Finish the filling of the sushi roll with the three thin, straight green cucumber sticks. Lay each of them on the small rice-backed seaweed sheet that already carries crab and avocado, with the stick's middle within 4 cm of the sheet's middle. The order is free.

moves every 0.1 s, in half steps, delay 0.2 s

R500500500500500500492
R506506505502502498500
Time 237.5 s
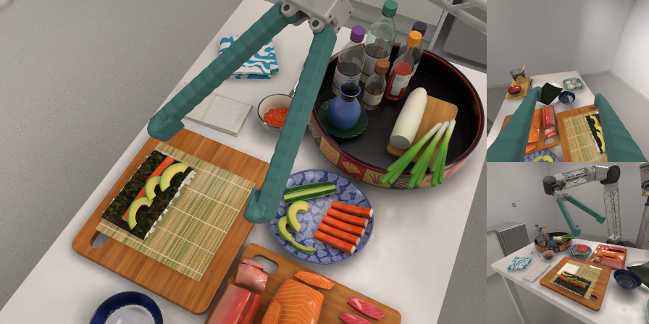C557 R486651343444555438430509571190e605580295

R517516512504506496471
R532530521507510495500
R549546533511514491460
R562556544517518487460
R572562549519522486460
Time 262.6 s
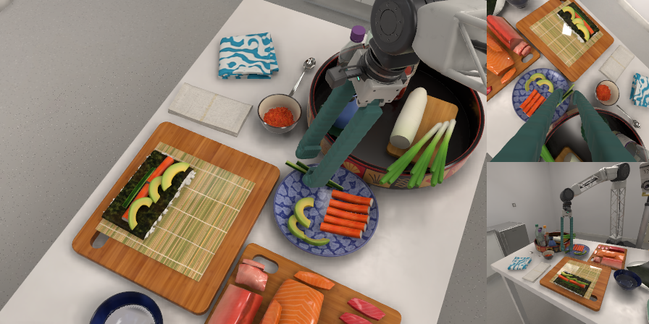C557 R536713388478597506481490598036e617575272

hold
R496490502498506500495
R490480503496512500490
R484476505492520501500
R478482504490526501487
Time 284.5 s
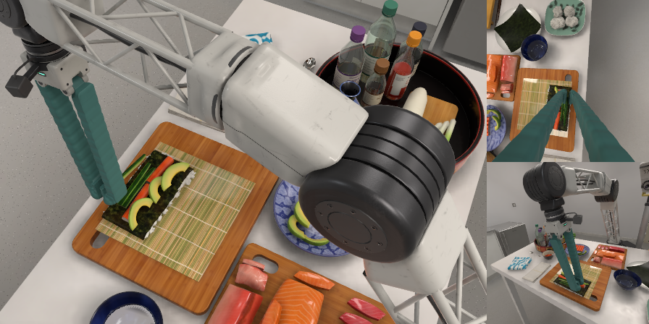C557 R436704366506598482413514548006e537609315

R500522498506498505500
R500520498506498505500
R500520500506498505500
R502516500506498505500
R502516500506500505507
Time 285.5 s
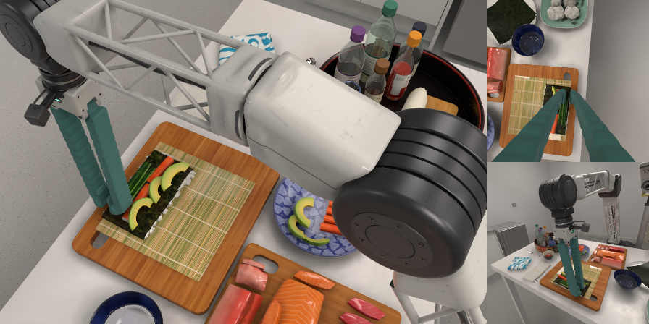C557 R436712366500599489412506547013e544602309

hold
hold
R500498500500500500503
R500486500
R502474502498500500510
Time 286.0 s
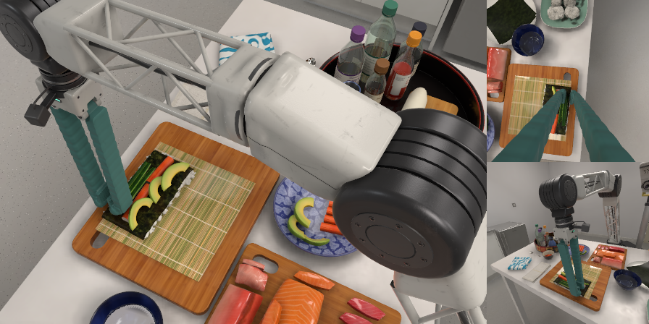C557 R436712366500599489412506547013e544602309

R505470509488502499500
R511474515476504500514
R516486524468506499500
R518492524464506499507
R516498524462506499500
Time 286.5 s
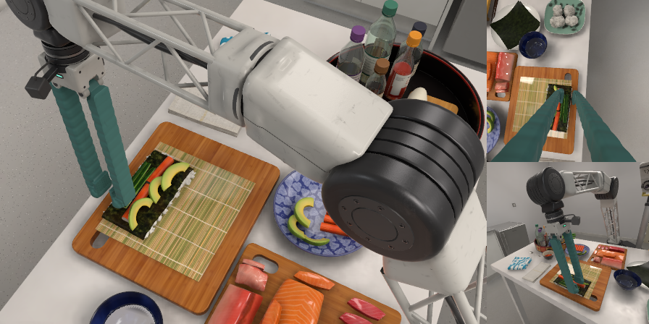C557 R437706367500598481413509548029e542605314

R516498524462506499508
R518498524462506499500
R516500524462506499505
R514498519468506499500
R511500513476504498500
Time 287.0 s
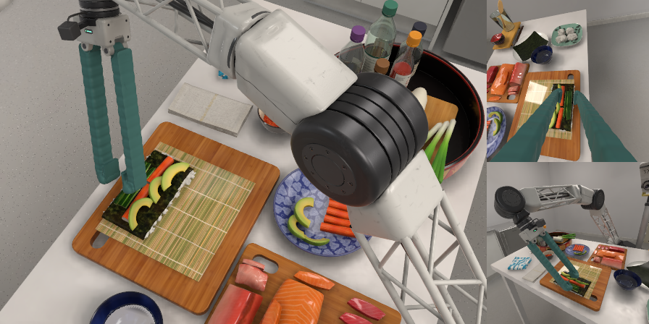C557 R441705374499586449416526547043e537620338

R507498507486502499500
R502502504492500499500
R502498502496500500500
hold
hold
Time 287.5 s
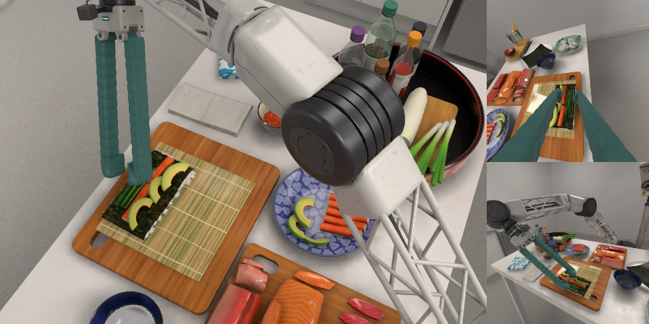C557 R443704376498578437417534545046e535630350

R502500500
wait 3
R502506500
R502512498
R502518498
R502518500
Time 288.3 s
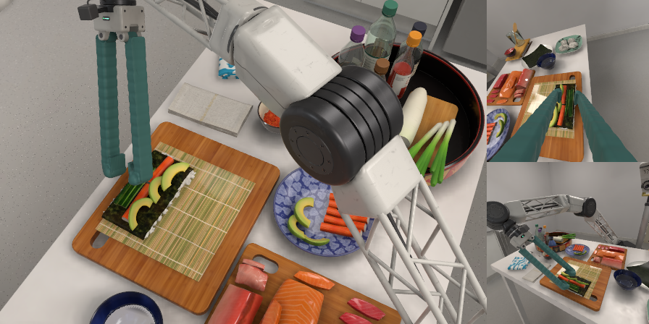C557 R443705377498577437417534544046e535631351

R502518502500502500500
R504514500
R506508499
R506502497
R509500495
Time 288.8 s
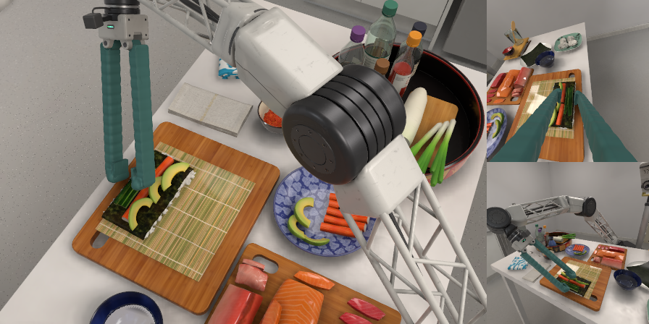C557 R444710377497577436418535545046e536630351

R509500495
R509500495
R509500495
R509498495
R508498497
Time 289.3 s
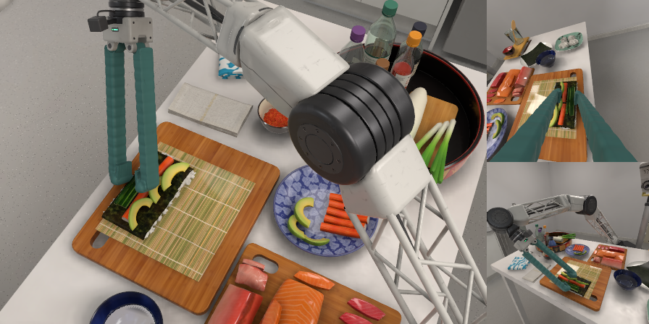C557 R446710376497577436418534545046e537628349

R506498499
R504500498
R502500498
hold
hold
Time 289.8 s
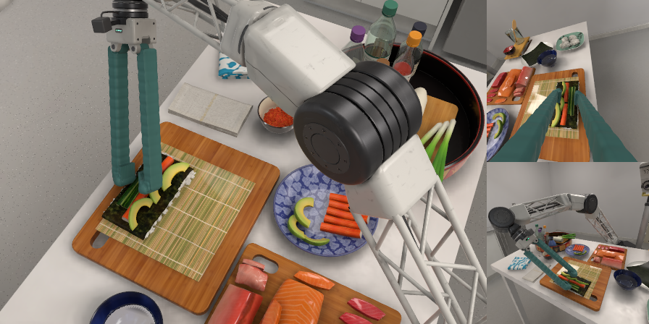C557 R448710375497577436418534545046e539626348

hold
R496492502
R491482505
R491466505500500502500
R495454506499500506511
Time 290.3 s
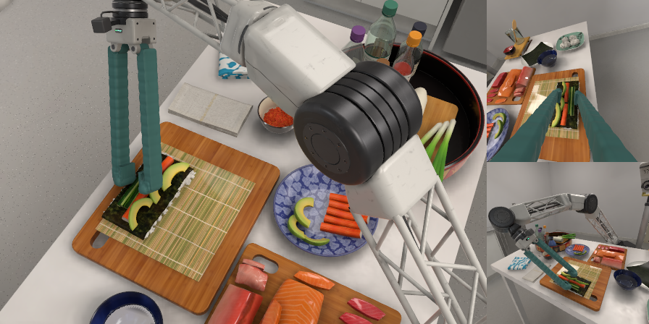C557 R447709375497577436418534545046e539626348

R503446512497502514500
R509446517494504524520
R513450517493504530500
R513458515494504528521
R511472511496504520500
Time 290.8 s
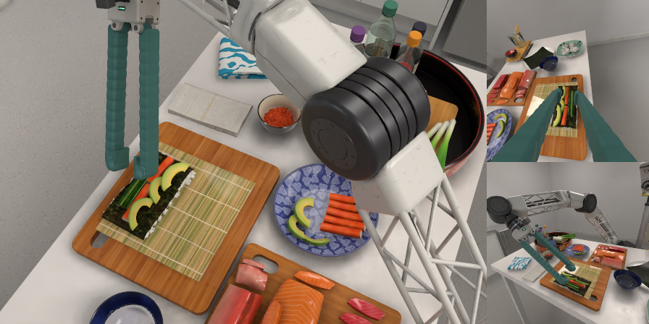C557 R446699377492576436416529545046e543624350

R507484509499504512500
R504488504499502508500
hold
R500498500
hold
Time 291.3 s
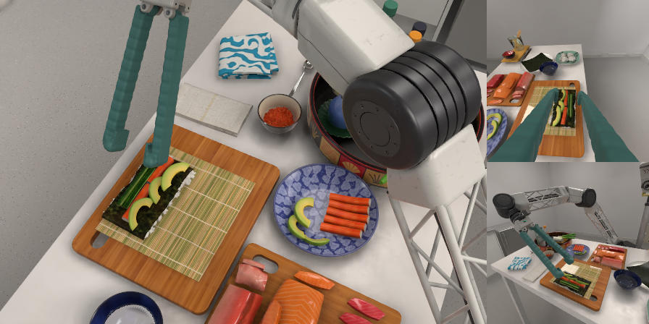C557 R449691380476571434413515547070e554617349

hold
hold
hold
hold
hold
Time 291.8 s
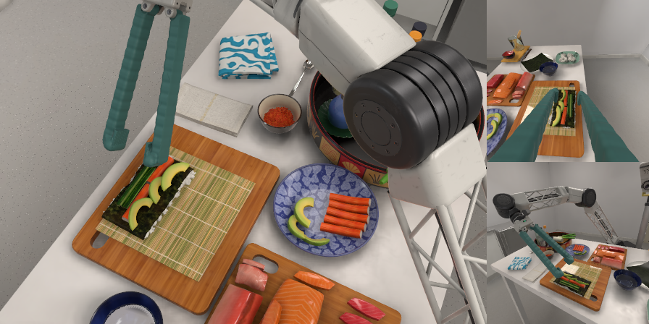C557 R449691380475570433413514547070e554617349

hold
hold
hold
hold
hold
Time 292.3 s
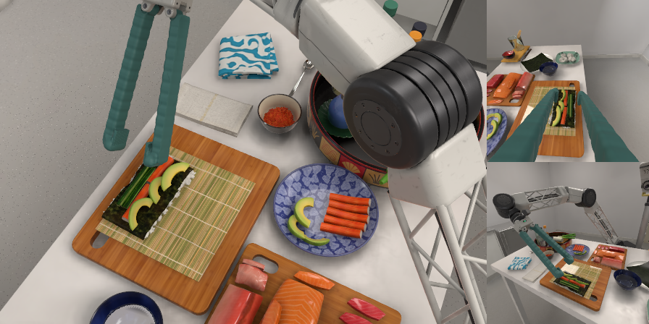C557 R449691380475570433413514547070e554617349

done
